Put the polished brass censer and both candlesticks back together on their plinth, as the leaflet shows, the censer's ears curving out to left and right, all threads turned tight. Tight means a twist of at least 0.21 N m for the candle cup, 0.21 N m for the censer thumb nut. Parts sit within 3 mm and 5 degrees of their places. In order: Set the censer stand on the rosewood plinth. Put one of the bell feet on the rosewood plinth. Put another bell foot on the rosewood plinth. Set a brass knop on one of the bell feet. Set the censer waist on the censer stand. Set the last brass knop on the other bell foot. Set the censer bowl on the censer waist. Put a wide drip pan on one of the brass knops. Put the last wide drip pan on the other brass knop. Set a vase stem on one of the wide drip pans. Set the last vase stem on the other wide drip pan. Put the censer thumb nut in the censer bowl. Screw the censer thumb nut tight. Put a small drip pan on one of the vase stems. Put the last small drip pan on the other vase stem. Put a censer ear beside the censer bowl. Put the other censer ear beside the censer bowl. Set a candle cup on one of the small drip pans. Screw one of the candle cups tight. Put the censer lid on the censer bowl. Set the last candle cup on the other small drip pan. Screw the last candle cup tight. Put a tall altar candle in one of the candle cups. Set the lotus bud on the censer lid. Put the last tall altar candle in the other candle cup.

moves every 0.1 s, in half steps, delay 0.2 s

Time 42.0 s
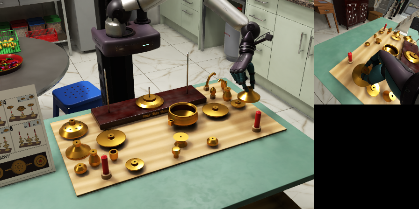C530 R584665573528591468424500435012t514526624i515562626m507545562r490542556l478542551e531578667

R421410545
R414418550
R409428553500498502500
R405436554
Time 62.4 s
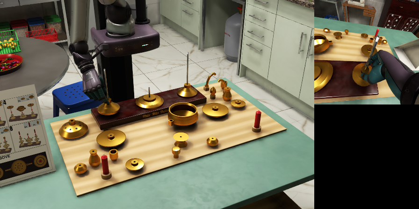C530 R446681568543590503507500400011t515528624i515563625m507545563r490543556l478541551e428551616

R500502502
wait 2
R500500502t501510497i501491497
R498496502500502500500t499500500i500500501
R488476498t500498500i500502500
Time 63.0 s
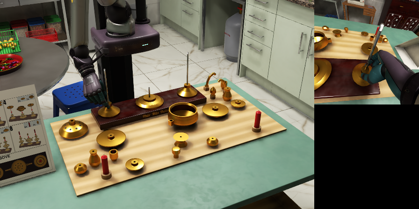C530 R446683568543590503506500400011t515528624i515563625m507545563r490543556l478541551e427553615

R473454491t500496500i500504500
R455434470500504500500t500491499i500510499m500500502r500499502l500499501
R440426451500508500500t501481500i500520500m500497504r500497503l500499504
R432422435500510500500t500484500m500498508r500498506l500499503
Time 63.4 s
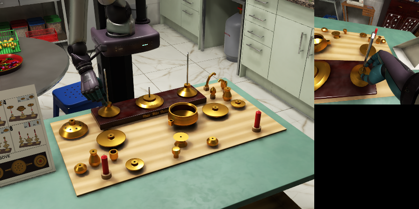C530 R442676566543590502505500400018t515523624i515568625m507545563r490543556l478541551e428549619

R430420427500510500500t500490500m500499507r500499504l501499506
R437418422500510500500m500501506r500500503
R448418418500510500500m499501504r500500502l501499504
R458416413500512500500r500500502l500500502
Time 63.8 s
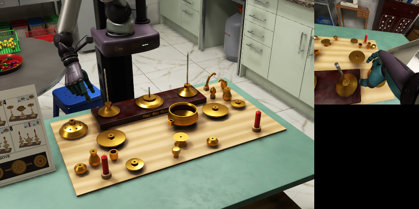C530 R431664555543590500500500400040t515508624i515585625m507543571r490540561l478540556e430545623

R469414409500512500500r500500502
R478414409500512500500r500500502l500500501
R484414408500510500500r500500502
R486414406500510500500
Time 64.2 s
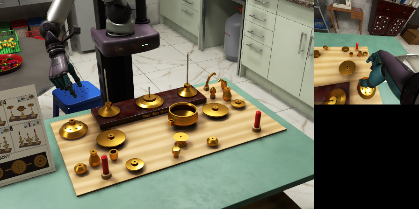C530 R424649539543590497493500400041t515508624i515585625m506543574r490540564l478539559e434544623

R489418403498512502500
R492438397498514502500e513526460
R499468392498516500500e509540447
R507520402500516500500e505550438
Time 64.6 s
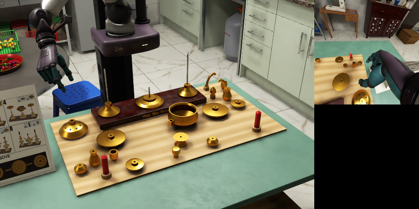C530 R421633519542591494485500401041t515508624i515585625m506543574r490540565l479539560e439547617

R515564417500516500500
R521598437498514500500
R521612451498512500500
R524620457498512500500
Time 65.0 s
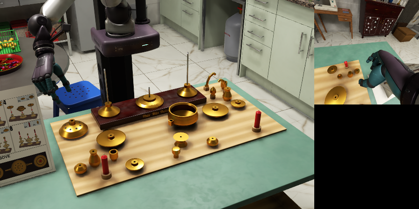C530 R423641502541591491476501403041t515508624i515585625m506543574r490540566l479539560e440557606

R523620459498512502500e493568448
R525620462498512502500e493572450
R523620461500512502500e493578450
R523618461500510500500e497584451
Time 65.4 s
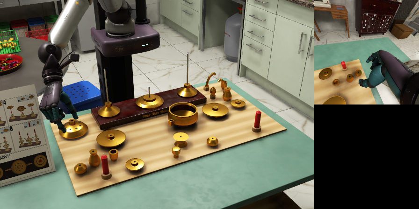C530 R427663494541591487470500405041t515508624i515585625m506543574r490540566l479539560e439569596

R523612463498510500500
R517594475498508500500
R510570488
R503538496
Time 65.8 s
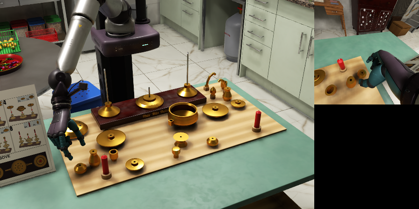C530 R431683487540590485464500407041t515508624i515585625m506543574r490540566l479539560e439583588

R500516500
hold
hold
hold
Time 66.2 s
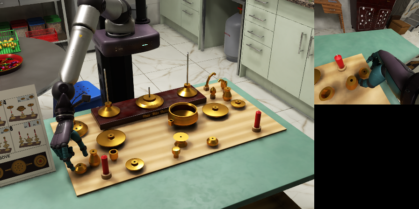C530 R431688486540590484463500407041t515508624i515585625m506543574r490540566l479539560e438587587

R501516504t500505500i500495500
R501532504
R499542504t500505500i500495500
R500536502t500504500i500495500
R500522502t500504500i500495500
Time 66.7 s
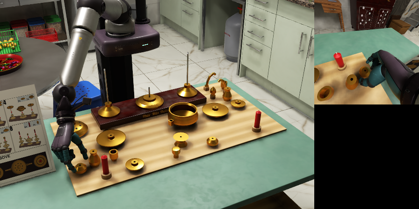C530 R431693486540590484464500407035t515512624i515580625m506543574r490540566l479539560e437590586

Ri500495500
Rt501504500i500495500
Rt501504500i500495500
Rt500504500i500495500
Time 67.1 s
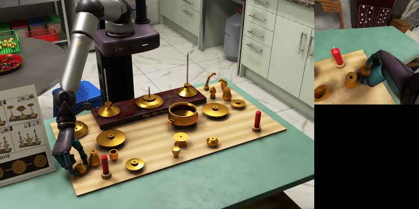C530 R431696486540590484463500407028t515516624i515575625m506543574r490540566l479539560e436592585

Rt500504500i500499500
Rt500501500i500497500
Rt500506499i500493498m500500499r500500499l500500499
Rt501510498i501488497m501500497r500500497l501500497
Rt501512498i502486497
Rt501513498m500500497r500500497
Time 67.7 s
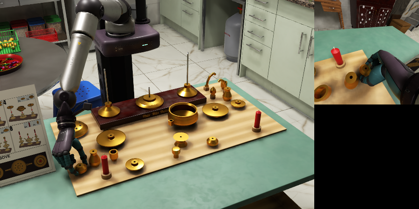C530 R431696486540590484463500407023t515519624i515572625m506543573r490540564l479539559e436592585

Ri501488498m500500497r500500497l501500497
R500494502t500506499i500495499m500500497
R499474504t499504500i499497500m500500497r500500497
R501448504500498500500t499502500i499498500m500500497l500501498e510466510
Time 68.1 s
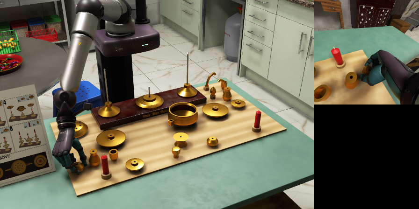C530 R431696486540590484463500407010t516528623i516562624m506543569r491540561l479539555e436592585

R503414509500494500500t500502500i500498500r499501498e517444517
R502390511500490500500t500504499i500495499m500501498e518430525
R502378514500488500500t500501501i500500501m500500508r500500507l500499506e521426530
R502412513e515450521
